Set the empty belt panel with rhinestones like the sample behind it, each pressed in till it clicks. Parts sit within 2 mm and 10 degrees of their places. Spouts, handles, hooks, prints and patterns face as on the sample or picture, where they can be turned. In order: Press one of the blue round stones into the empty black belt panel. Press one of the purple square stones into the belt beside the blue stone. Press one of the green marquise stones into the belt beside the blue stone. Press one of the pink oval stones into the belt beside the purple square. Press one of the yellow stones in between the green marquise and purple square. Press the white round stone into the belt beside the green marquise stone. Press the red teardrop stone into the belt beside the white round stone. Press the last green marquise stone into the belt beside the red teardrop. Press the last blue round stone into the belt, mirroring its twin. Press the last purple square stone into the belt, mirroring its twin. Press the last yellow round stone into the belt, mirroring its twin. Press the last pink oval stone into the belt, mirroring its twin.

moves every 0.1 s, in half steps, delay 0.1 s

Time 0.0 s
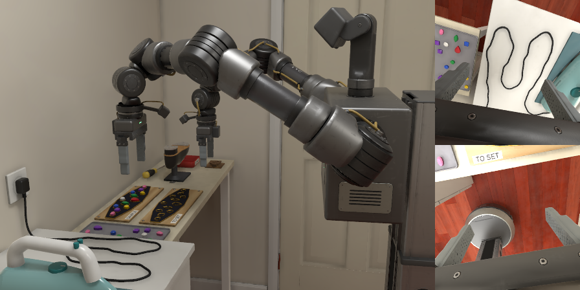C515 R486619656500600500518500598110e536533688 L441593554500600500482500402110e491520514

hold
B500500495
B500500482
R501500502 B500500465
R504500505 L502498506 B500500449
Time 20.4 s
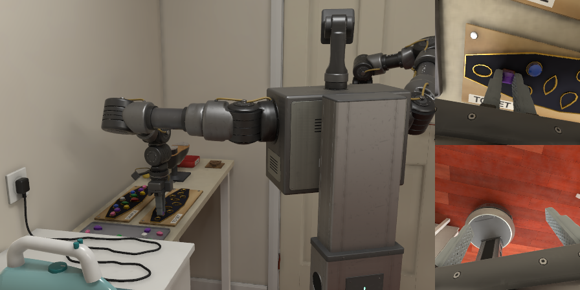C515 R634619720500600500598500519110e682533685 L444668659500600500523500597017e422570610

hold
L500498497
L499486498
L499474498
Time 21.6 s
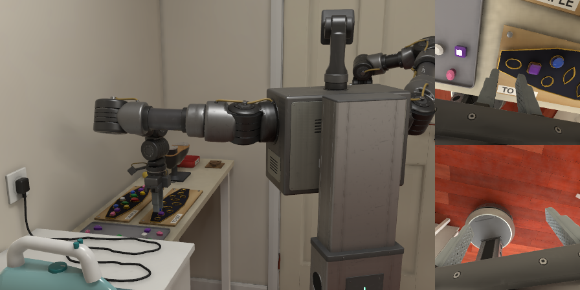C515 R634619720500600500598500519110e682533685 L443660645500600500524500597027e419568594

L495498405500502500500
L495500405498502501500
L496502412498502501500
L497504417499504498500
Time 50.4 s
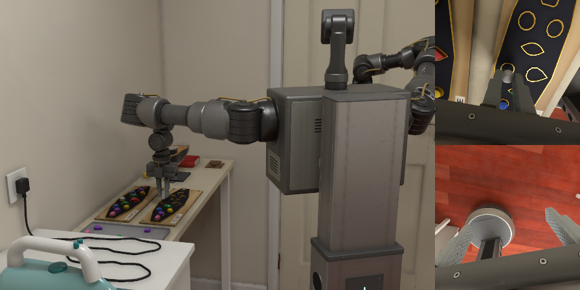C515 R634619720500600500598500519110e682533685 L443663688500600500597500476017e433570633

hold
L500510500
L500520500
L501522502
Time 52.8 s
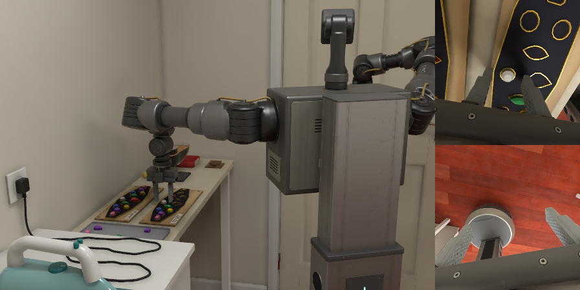C515 R634619720500600500598500519110e682533685 L443668688500600500597500476044e433573634

L500486500
L500472497
L500466493
L498466484
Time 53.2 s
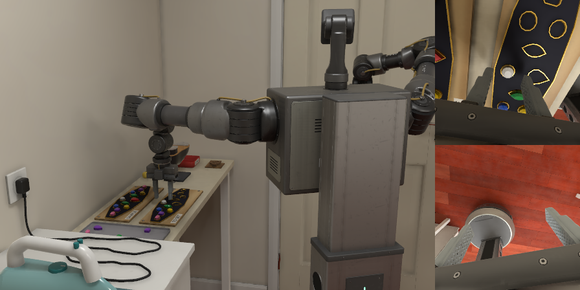C515 R634619720500600500598500519110e682533685 L443664688500600500597500477044e433571633

L494478466
L493492448e475488454
L488500426
L485500411
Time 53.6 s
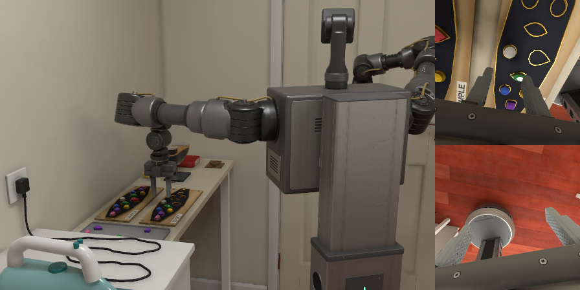C515 R634619720500600500598500519110e682532685 L441660677500600500597500476044e427568623

L485500401
L484500397
L482500395
L482500395
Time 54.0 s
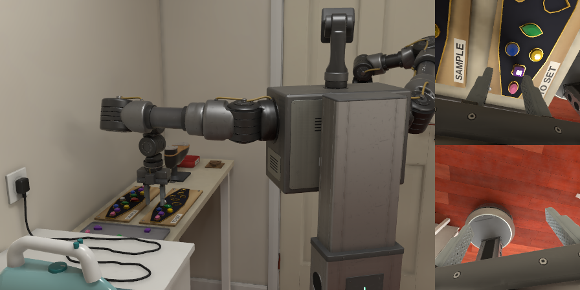C515 R634619720500600500598500519110e682532685 L438660658500600500597500476044e422569607

L484500397
L483500392
L484500394
L484500397
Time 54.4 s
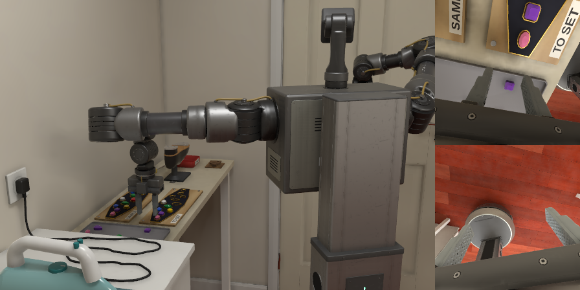C515 R634619720500600500598500519110e682532685 L434660633500600501597500476044e419571578

L485500401e516518392
L486502410e519516400
L488510426e517504424
L491516442e516496445
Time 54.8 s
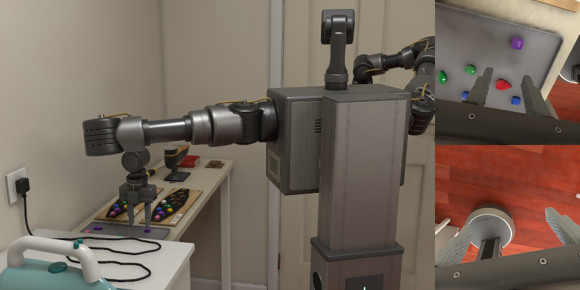C515 R634619720500600500598500519110e682533685 L431660615500600501597500476044e421574561

L492520460e510496467
L496522478
L497526490
L499528498
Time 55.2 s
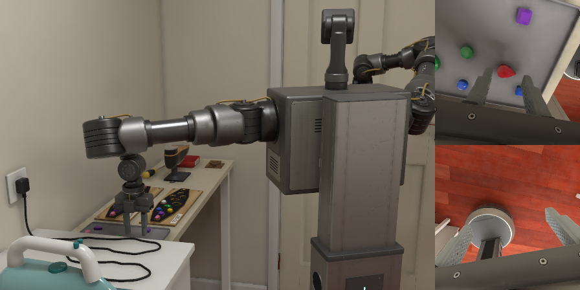C515 R634619720500600500598500519110e682533685 L430665607500600500597500476044e424573552

L500524500
L500518500
L500510500
hold
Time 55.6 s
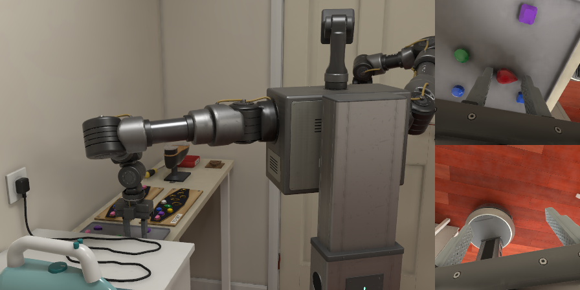C515 R634619720500600500598500519110e682533685 L430670607500600500597500476044e423573554

hold
L500500500500498500460
L500500500500498500460
L500500500500500500460
hold
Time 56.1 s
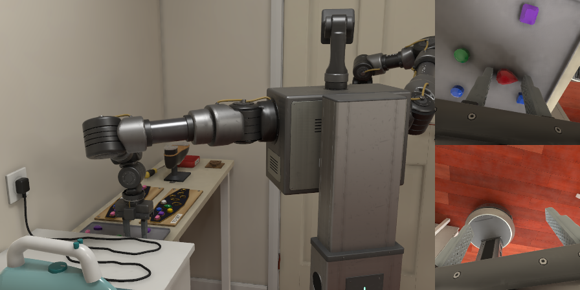C515 R634619720500600500598500519110e682533685 L430670607500600500597500477038e423573554

L503498500500500500468
hold
L500498500
L500488500
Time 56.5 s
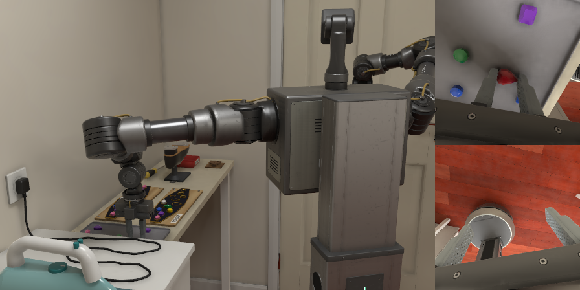C515 R634619720500600500598500519110e682533685 L430670608500600500597500477031e423573554

L500474500
L502464506
L505460516
L510468533
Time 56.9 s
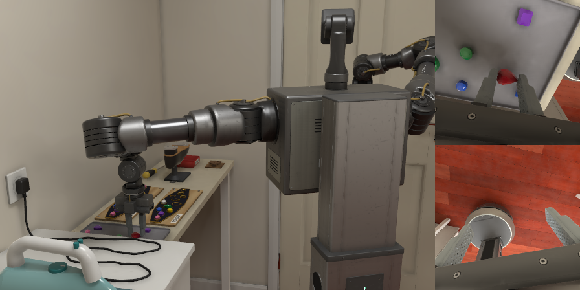C515 R634619720500600500598500519110e682533685 L430663609500600500597500477031e423573553

L516480551
L525490572
L529496587
L532500594
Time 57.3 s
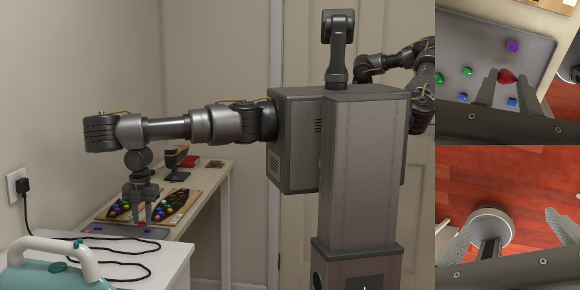C515 R634619720500600500598500519110e682533685 L434660621500600500597500477031e421573563

L534500600
L534500600500502500500
L534500600
L535500602e511490610
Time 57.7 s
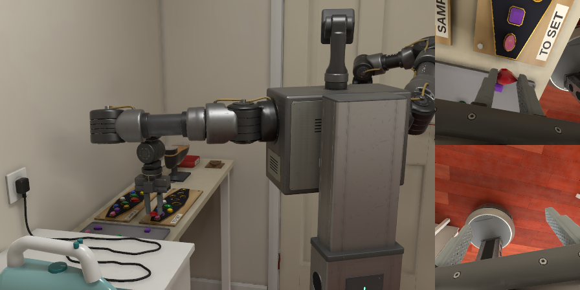C515 R634619720500600500598500519110e682533685 L441660642500600499597500476030e419573587

L535500602e520476611
L533498603e526476609
L534498600e531478602
L532498594e537486595
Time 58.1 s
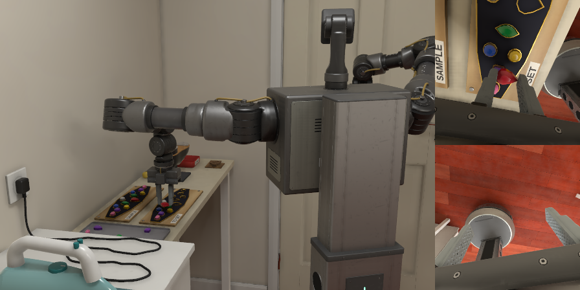C515 R634619720500600500598500519110e682533685 L449660664500600499597500476030e423570611

L528498589e535490582
L524502570
L519506554
L512512536
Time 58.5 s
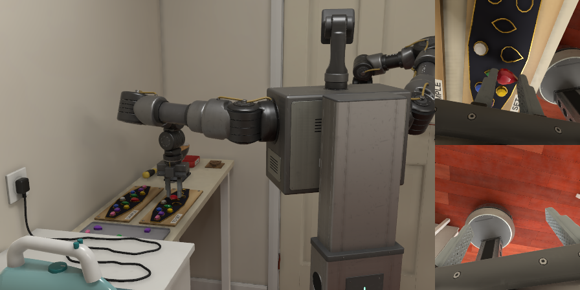C515 R634619720500600500598500519110e682533685 L454660681500600499597500476030e431568629

L506516521
L502512509
L501504502
hold
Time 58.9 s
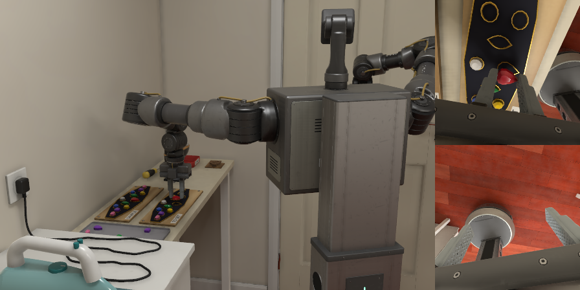C515 R634619720500600500598500519110e682533685 L456663685500600500597500476030e434569635

hold
hold
hold
L500510500
L500520503
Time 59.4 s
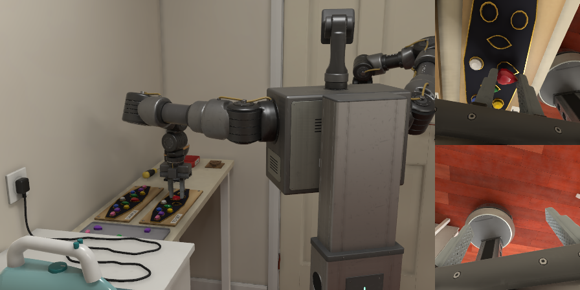C515 R634619720500600500598500519110e682533685 L456663685500600500597500476030e434569635

L500522503
L500518503
L500516500
L500518497
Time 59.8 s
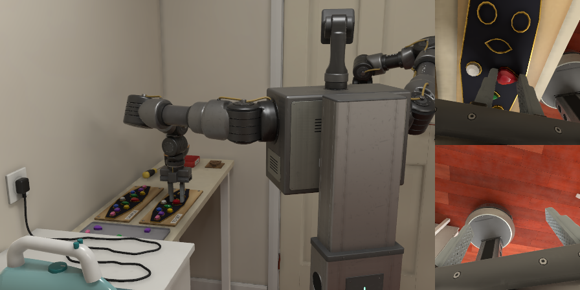C515 R634619720500600500598500519110e682533685 L456668686500600499597500476030e434572636

L500520500
L500528500
L500530500
L500526500
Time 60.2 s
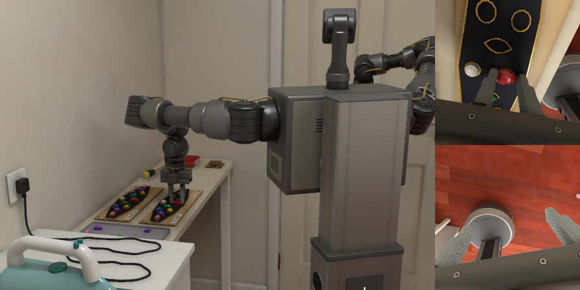C515 R635619719500600500598500519110e682533685 L456668686499600500597501476031e435573636

L500512500
L500498500
L500494500
hold
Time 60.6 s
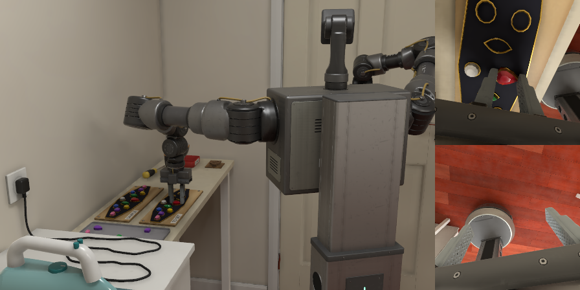C515 R634620720500600500598500519110e682533685 L456668686500600499597500476030e434572636

hold
hold
L500494500500500500510
L500494500500500500507
hold
